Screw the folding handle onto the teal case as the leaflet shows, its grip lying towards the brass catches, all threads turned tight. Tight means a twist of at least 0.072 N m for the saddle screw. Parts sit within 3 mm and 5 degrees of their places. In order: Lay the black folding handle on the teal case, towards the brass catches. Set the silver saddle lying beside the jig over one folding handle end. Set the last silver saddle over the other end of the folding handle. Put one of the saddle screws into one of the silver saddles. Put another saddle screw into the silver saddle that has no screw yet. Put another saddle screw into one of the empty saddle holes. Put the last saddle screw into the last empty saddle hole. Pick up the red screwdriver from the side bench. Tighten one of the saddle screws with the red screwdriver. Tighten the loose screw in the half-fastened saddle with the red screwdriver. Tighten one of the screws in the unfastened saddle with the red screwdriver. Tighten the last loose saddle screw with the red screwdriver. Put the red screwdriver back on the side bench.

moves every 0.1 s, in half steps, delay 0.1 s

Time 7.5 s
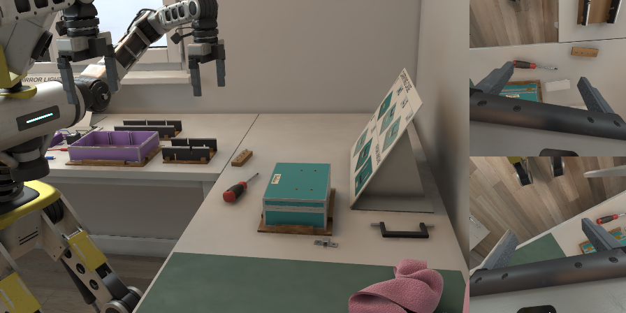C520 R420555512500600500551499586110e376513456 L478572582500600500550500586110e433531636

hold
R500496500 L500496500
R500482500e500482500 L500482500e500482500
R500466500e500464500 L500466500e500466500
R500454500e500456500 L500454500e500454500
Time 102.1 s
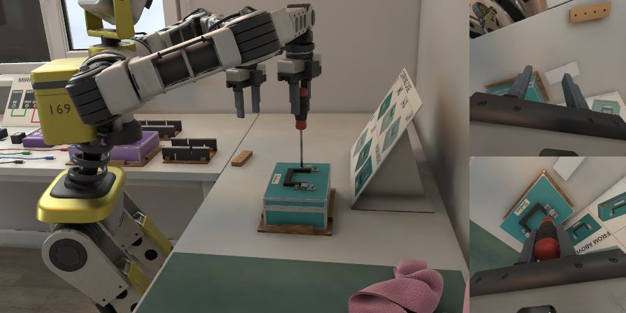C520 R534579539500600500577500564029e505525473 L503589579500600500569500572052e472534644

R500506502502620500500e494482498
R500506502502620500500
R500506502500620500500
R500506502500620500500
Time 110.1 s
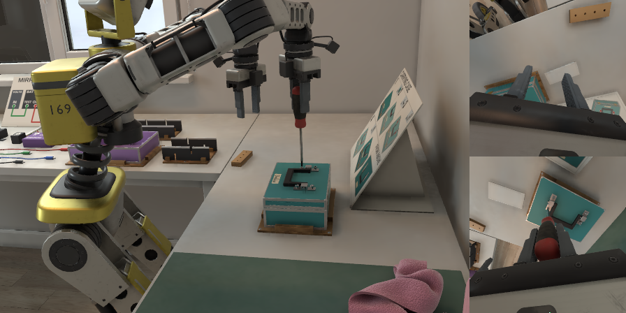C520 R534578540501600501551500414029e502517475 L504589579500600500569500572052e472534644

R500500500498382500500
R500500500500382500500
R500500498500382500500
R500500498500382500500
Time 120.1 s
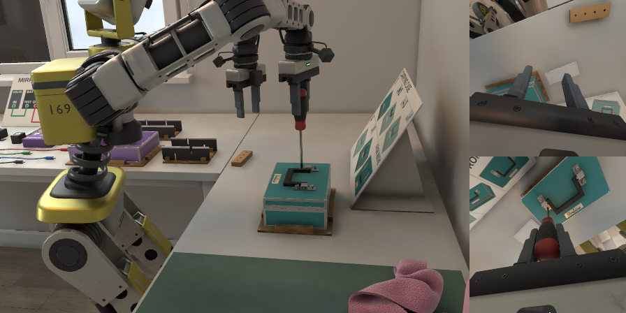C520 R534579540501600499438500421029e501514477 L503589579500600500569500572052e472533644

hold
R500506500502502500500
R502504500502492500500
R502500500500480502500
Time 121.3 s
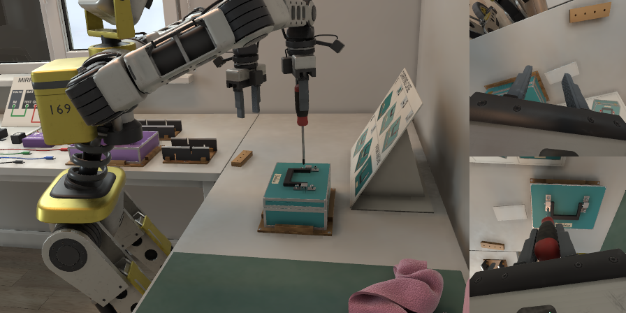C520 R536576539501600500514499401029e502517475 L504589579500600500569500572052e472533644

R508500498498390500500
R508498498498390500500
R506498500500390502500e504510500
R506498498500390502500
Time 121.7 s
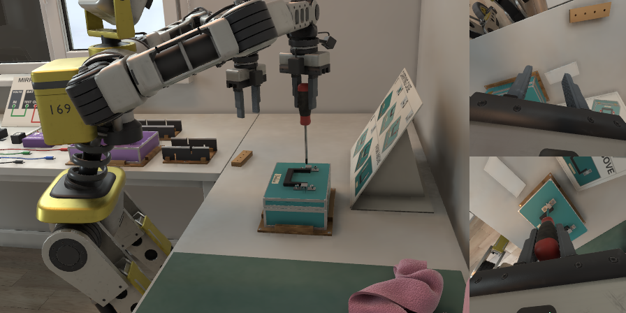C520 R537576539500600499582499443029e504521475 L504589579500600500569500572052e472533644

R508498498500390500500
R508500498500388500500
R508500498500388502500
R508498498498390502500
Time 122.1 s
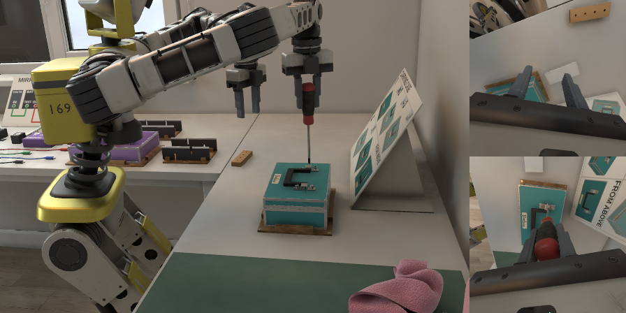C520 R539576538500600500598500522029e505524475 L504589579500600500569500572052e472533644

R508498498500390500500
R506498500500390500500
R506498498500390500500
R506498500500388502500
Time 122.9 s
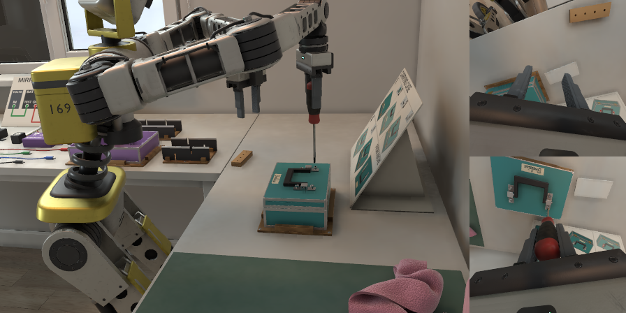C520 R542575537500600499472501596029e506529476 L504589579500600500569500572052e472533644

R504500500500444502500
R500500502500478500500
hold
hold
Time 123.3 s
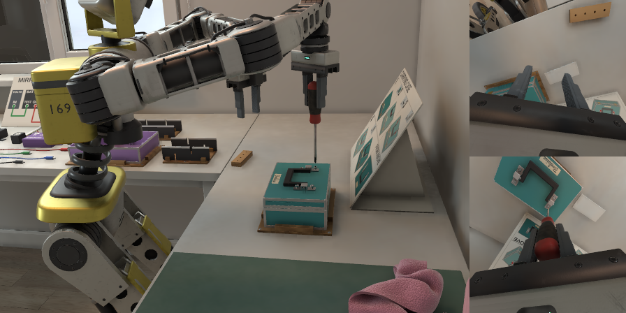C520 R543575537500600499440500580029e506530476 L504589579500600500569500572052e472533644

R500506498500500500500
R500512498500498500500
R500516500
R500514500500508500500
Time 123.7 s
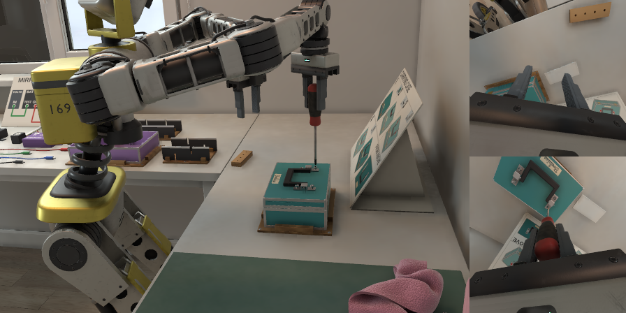C520 R543577537500600499440500580029e506530476 L504589579500600500569500572052e472533644

R500510500500550500500e498494498
R500504500500594500500
R500504500500616500500
R500504500500620500500
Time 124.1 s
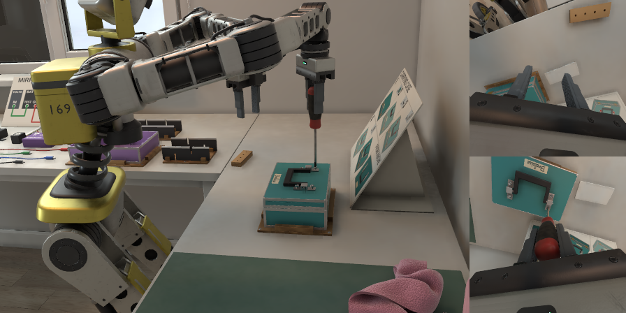C520 R543578537500600500482500598029e506530476 L503589579500600500569500572052e472533644

R500504500500620500500
R500504500500620500500
R500504500500620500500
R500504500500620500500
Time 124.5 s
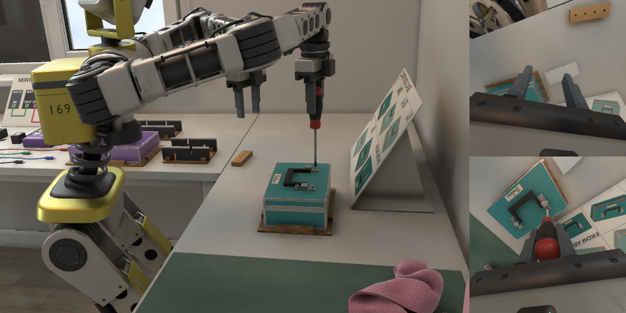C520 R543578537499600500566500575029e506528476 L503589579500600500569500572052e472533644

R500504500500620500500
R500504500500620500500
R500504500502620500500e498488498
R500504500502620500500
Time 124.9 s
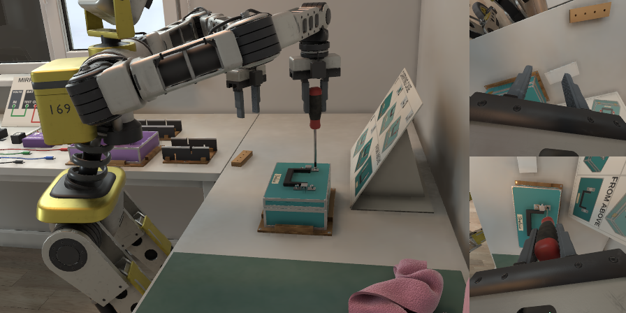C520 R543578537500600501600500496029e506527475 L503589579500600500569500572052e472533644

R500504500502620500500
R500504500500620500500
R502504500500620500500e494484504
R502504500500620500500
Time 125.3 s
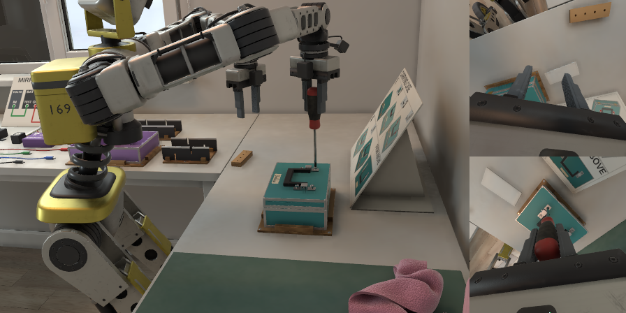C520 R543578537501600501559500419029e505524475 L503589579500600500569500572052e472533644

R500504500500620500500
R500504500500620500500
R500504502500620500500
R500504502500620500500
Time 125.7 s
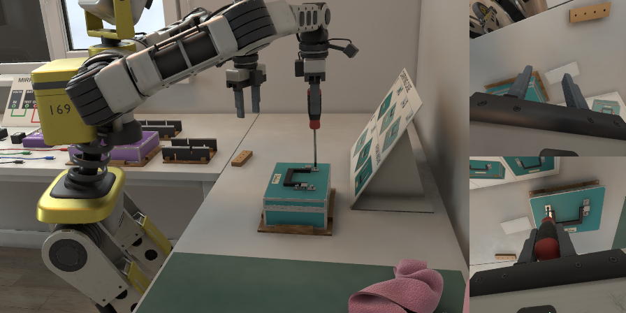C520 R543578537501600501474501403029e504521476 L503589579500600500569500572052e472533644

R500504502500620498500
R500504500500620498500e490476510
R500504500500620500500
R502504500500612500500
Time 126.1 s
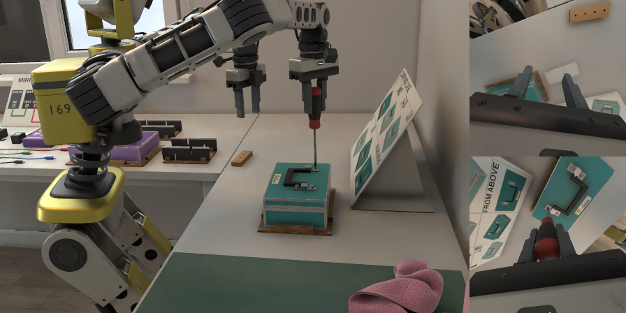C520 R543578537501600500408501460029e502517478 L503589579500600500569500572052e472533644

R500504500500570500500
R500504500500526500500
hold
hold
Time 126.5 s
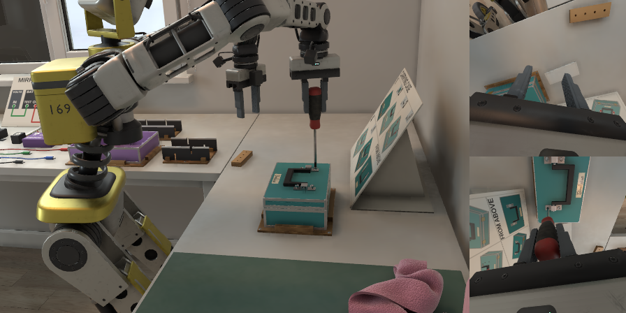C520 R543578537500600500400500502029e501514479 L503589579500600500569500572052e472533644

R500496500500450500500
R500490500500402500500
R500488500500382500500
R500494500500382500500
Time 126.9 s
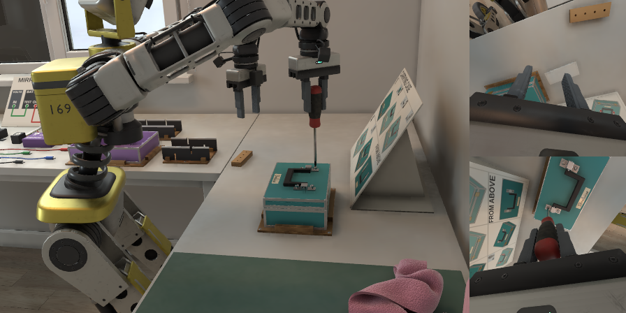C520 R543577537501600500410501457029e501516478 L504589579500600500569500572052e472533644

R500500500500384500500
R500500500500384500500
R500500500500382500500
R500500500500382500500
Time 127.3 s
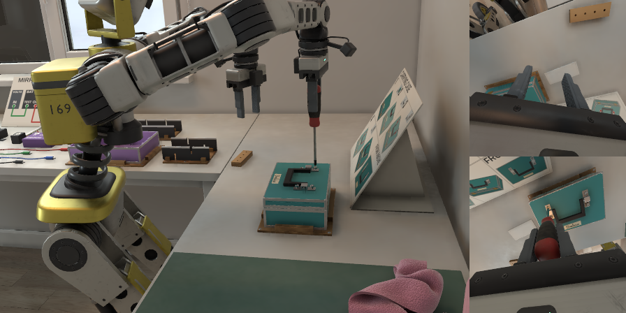C520 R543577537501600500475501403029e503519476 L504589579500600500569500572052e472533644

R500500500500382500500
R500498502500382500500
R500500502500382500500
R500500502500382500500
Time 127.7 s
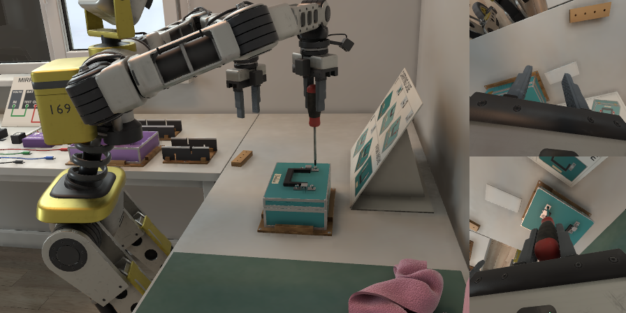C520 R543577537500600501550500413029e504523476 L504589579500600500569500572052e472533644

R500500500500382500500e502508498
R500500498500382500500
R500500500500382500500
R500500500500382502500
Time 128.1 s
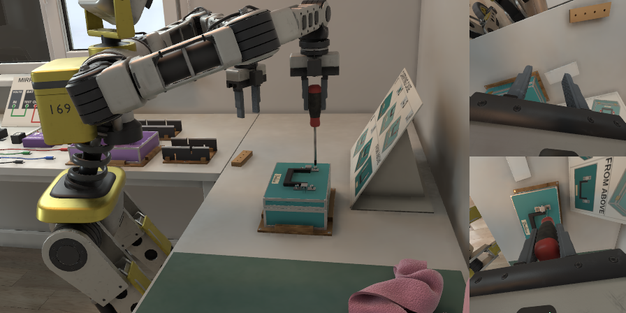C520 R543577537500600501600500494029e505525475 L504589579500600500569500572052e472533644

R500500500500382500500
R500500500500384500500
R500498500500382500500
R500500500500382500500
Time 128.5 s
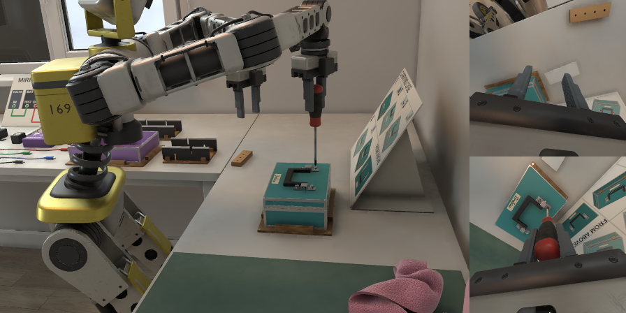C520 R543577537499600500569500573029e506528476 L504589579500600500569500572052e472533644

R500502500500382500500
R500506500498390500500
R498508500498430500500
R498510500500482500500
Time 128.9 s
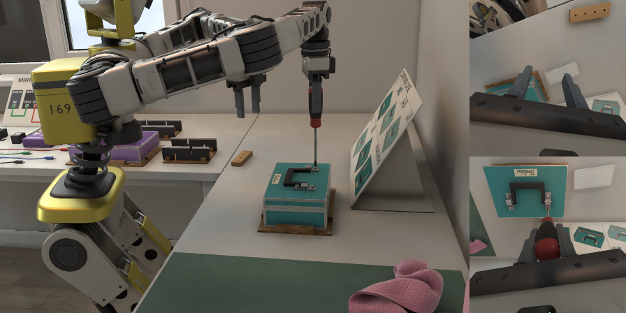C520 R543578537499600499494501600029e506530476 L504589579500600500569500572052e472533644

R500506500500546500500e498494498
R502504500500594500500
R500504500500614500500
R500504500500618500500
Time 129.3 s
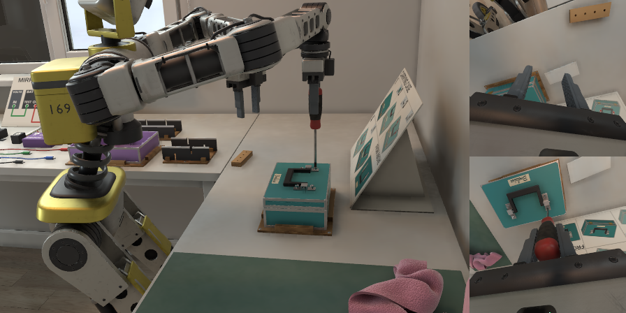C520 R543579537499600500535500594029e506529476 L503589579500600500569500572052e472533644

R500504500500618500500
R500504500500618500500
R500504500500618500500
R500504500500620500500
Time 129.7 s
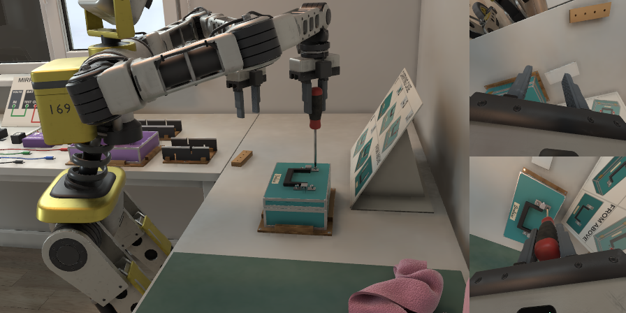C520 R543579537500600500590500544029e506528475 L503589579500600500569500572052e472533644

R500504500500620500500e496486500
R500504500500618500500
R500504500500618500500
R500504500500618500500
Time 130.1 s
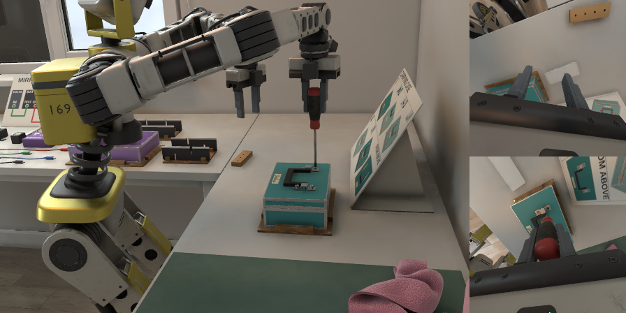C520 R543579537500600501586500449029e505525475 L503589579500600500569500572052e472533644

R500504500500618500500
R500504500500620500500
R500504500500620500500e492482500
R500504500500618500500
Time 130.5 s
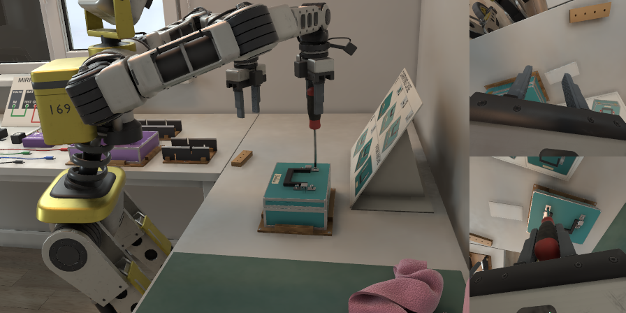C520 R543579537501600501515501401029e504523476 L503589579500600500569500572052e472533644

R500504502500618500500
R500504502500618500500
R500504500500618498500
R500504500500618498500
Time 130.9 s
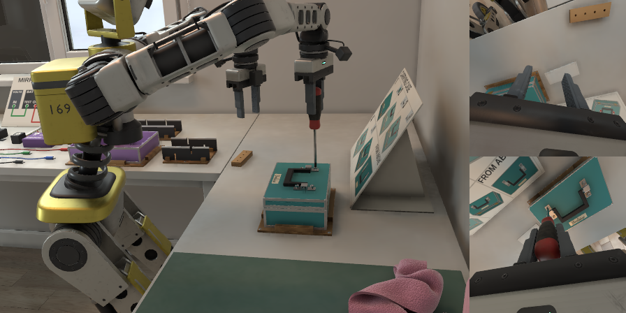C520 R543579537501600500433500425029e503519477 L503589579500600500569500572052e472533644

R500504500500618500500
R500504500500610500500
R500504500500570500500
R500504500500526500500
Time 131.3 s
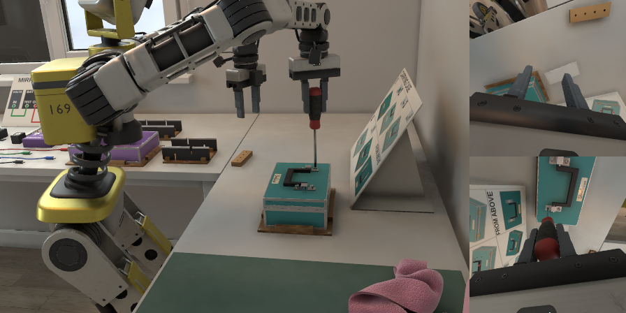C520 R543579537501600499400501497029e502516478 L503589579500600500569500572052e472533644

hold
hold
R500496500500450500500
R500490500500402500500
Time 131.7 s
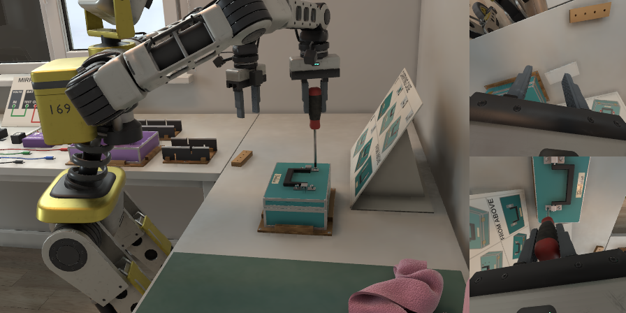C520 R543579537501600499400500498029e501516479 L503589579500600500569500572052e472533644

R500490500500384500500
R500494500500382500500e504508494
R502498500500382500500
R502500500500382500500
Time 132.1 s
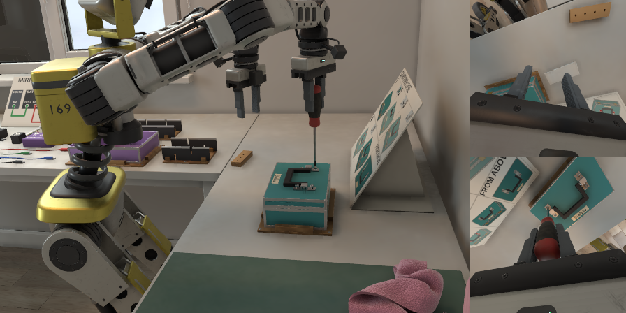C520 R543577537501600500437500423029e503518477 L504589579500600500569500572052e472533644

R500500500500382500500
R500500500500384500500
R500498502500384500500
R500500502500382500500
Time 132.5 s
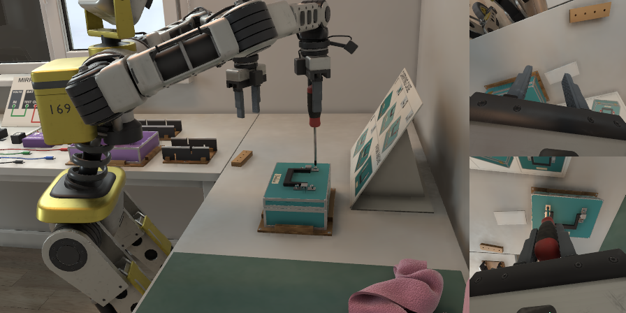C520 R543577537501600500508500400029e504521476 L504589579500600500569500572052e472533644

R500500500500382500500
R500500500500382500500
R500500500500382500500
R500500500500382500500
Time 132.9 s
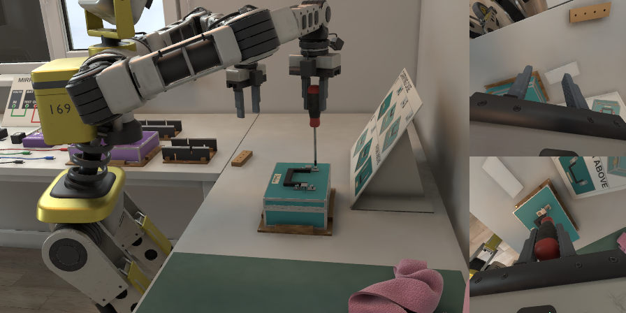C520 R543577537500600501588500452029e505525475 L504589579500600500569500572052e472533644

R500500500500382500500
R500498500500382500500
R500498500500382502500e500504502
R500500500500382502500
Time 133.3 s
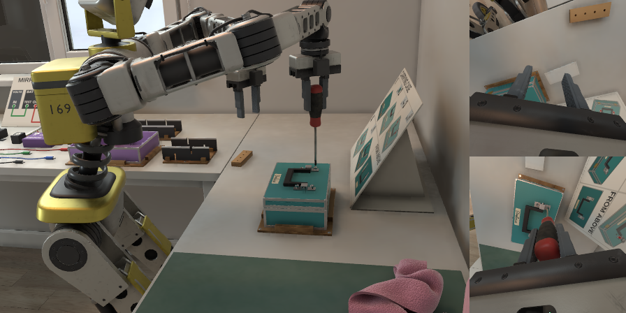C520 R543577537500600501593500537029e506527475 L504589579500600500569500572052e472533644

R498500500500382500500
R498502500500382500500
R500502500500382500500
R500506500500390500500
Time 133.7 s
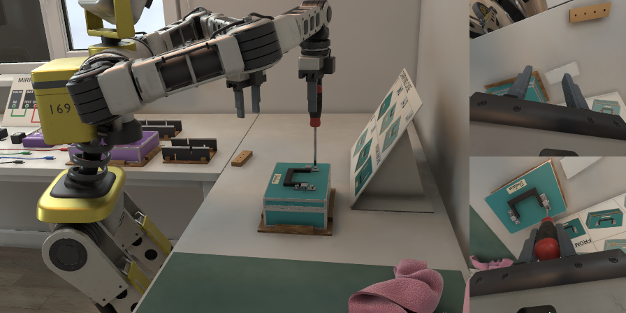C520 R543577537499600500541500591029e506529476 L504589579500600500569500572052e472533644

R500508500500432500500
R500510500500482500500
R500506500500544500500
R500504500500592500500
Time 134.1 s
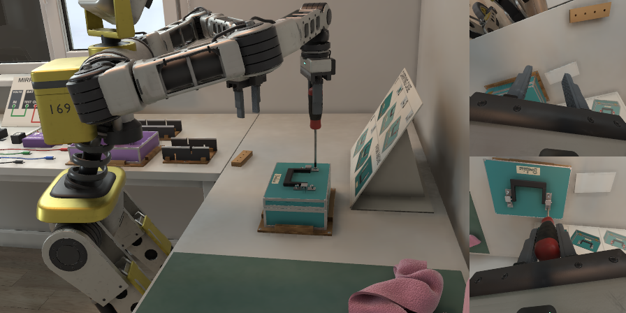C520 R543579537499600500496500600029e507531476 L503589579500600500569500572052e472533644

R500504500500616500500
R500504500500620500500
R500504500500620500500e496488496
R500504500500620500500
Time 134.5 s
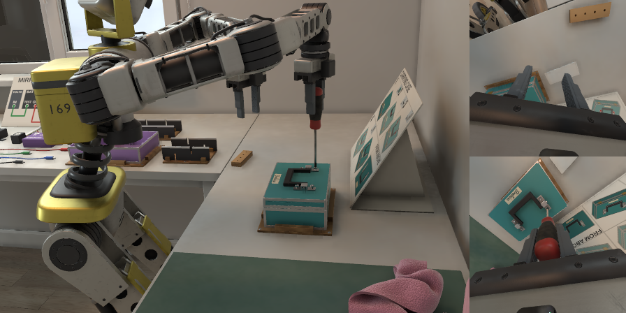C520 R543579537499600500571500571029e506530476 L503589579500600500569500572052e472533644

R500504500500620500500
R500504500500620500500
R500504500500620500500
R500504500500620500500
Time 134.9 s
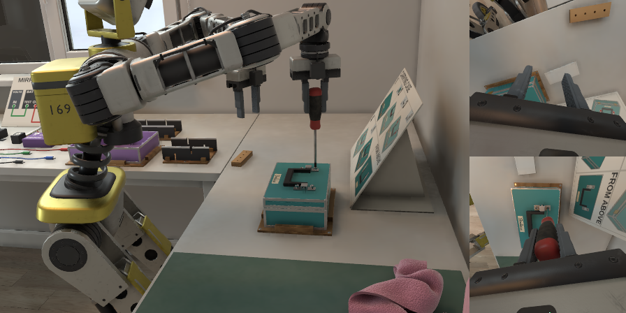C520 R543579537500600501600500491029e506527475 L503589579500600500569500572052e472533644

R500504500502620500500
R500504500502620500500
R500504500500620500500e494482502
R500504502500620500500
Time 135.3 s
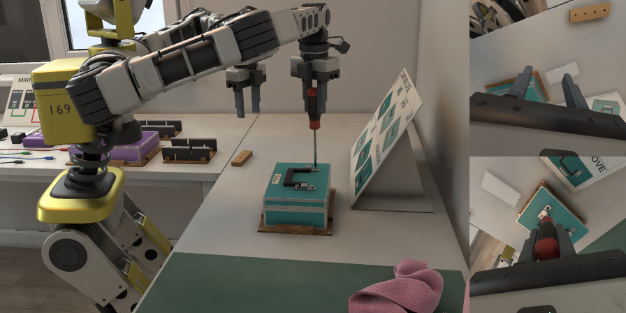C520 R543579537501600501556500417029e505525475 L503589579500600500569500572052e472533644

R500504500500620500500
R500504500500620500500
R500504500500620500500
R500504500500620500500
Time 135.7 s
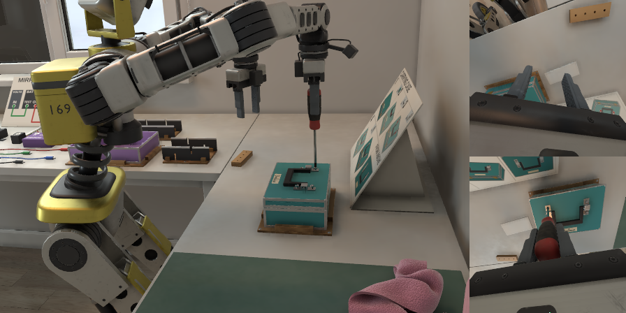C520 R543579537501600500472501404029e504521476 L503589579500600500569500572052e472533644

R500504500500620500500
R500504500500620500500
R500504500500618500500
R500504500500610500500e490480510
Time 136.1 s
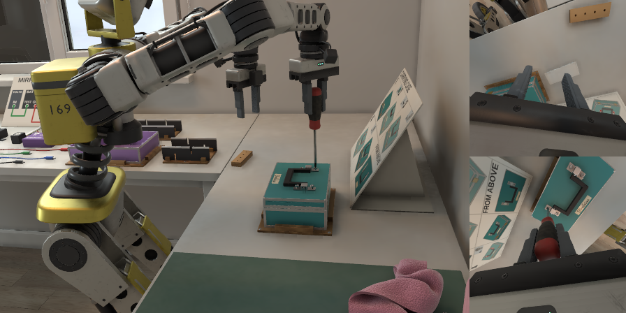C520 R543579537501600500408501461029e503519477 L503589579500600500569500572052e472533644

R500504500500572500500
hold
hold
hold
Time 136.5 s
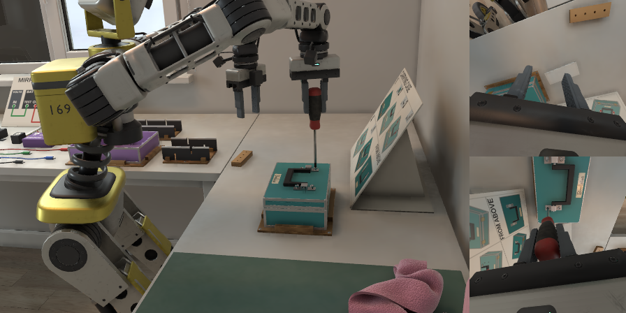C520 R543579537501600500400501502029e501516479 L503589579500600500569500572052e472533644

R500496500500452500500
R502490500500404500500
R502490500500384500500
R500494500500382500500
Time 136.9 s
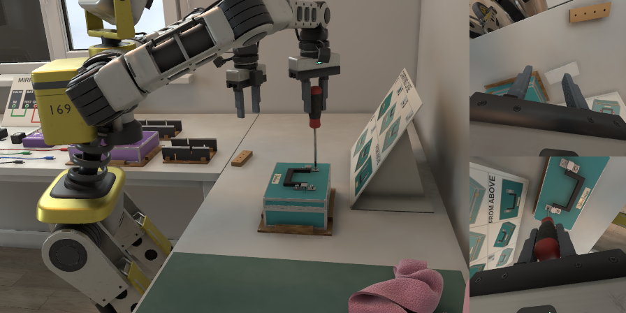C520 R543578537501600500410501457029e502517478 L504589579500600500569500572052e472533644

R500498500500382500500
R500500500500382498500
R500500500500382498500
R500500500500382500500
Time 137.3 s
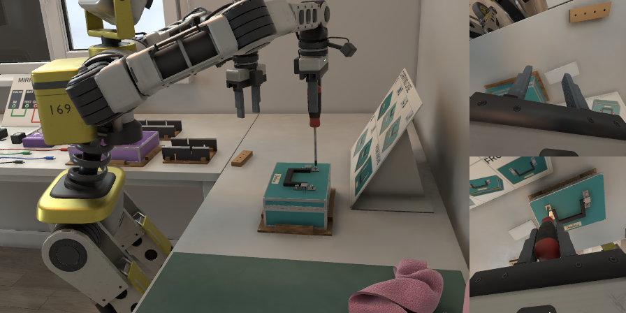C520 R543577537501600501476501403029e503520476 L504589579500600500569500572052e472533644

R500500502500384500500
R500500500500384500500
R500498500500382500500
R500500500500382500500
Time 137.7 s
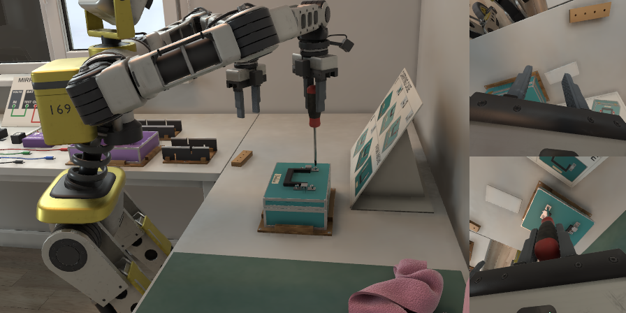C520 R543577537501600501559501419029e505524475 L504589579500600500569500572052e472533644

R500500500500382500500
R500500500500382500500
R500500500500382500500e502504504
R500500500498382500500
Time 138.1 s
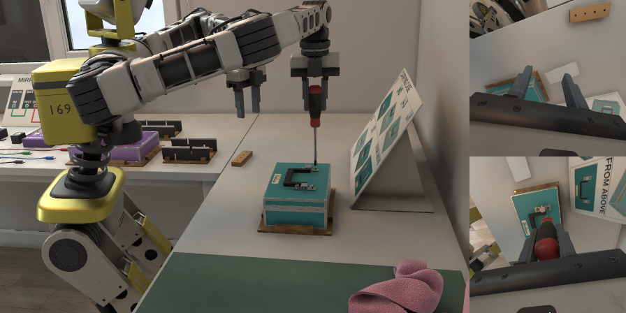C520 R543577537500600501600501494029e506527475 L504589579500600500569500572052e472533644

R500498502500382500500
R500500502500382500500
R500500500500382500500
R498500500500382500500
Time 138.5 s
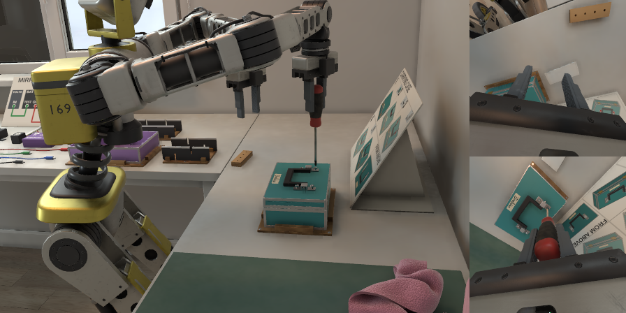C520 R543577537499600500569500573029e506528476 L504589579500600500569500572052e472533644

R498502500500382500500
R500506498498390500500
R500508500500430500500
R500510502500482500500
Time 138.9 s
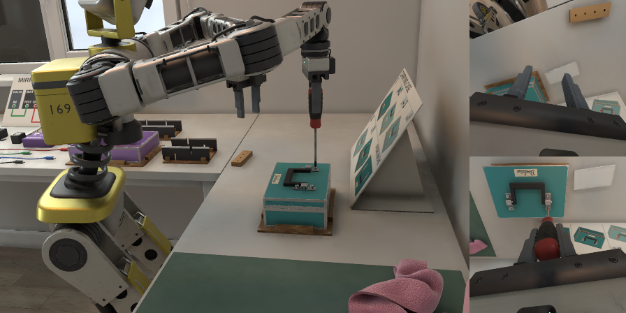C520 R543578537499600499501501600029e506530476 L504589579500600500569500572052e472533644

R500506500500546500500
R500504500500594500500
R500504500500614500500
R500504500500618500500
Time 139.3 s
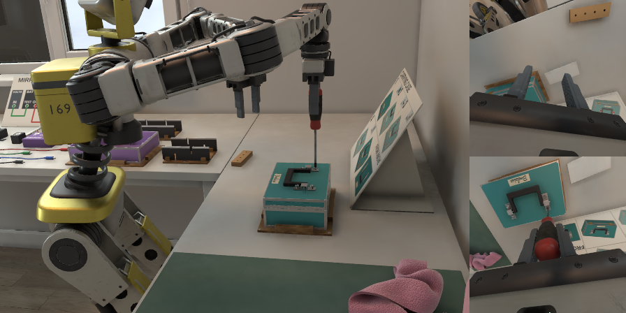C520 R543579537499600500534501594029e506531476 L503589579500600500569500572052e472533644

R500504500500620500500e498490498
R500504500500620500500
R500504500500620500500
R500504500500620500500
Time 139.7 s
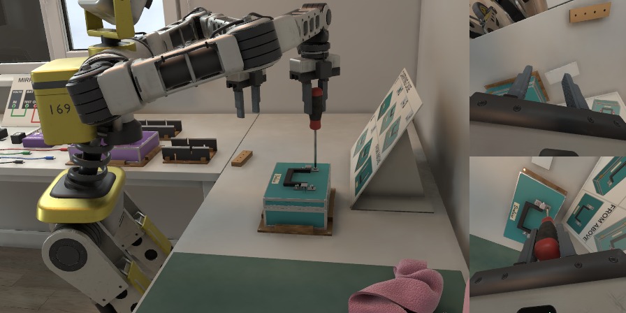C520 R543579537499600500594500533029e506529476 L503589579500600500569500572052e472533644

R500504500502620500500
R500504500502618500500
R502504500502618500500e496484498
R502504500500620500500
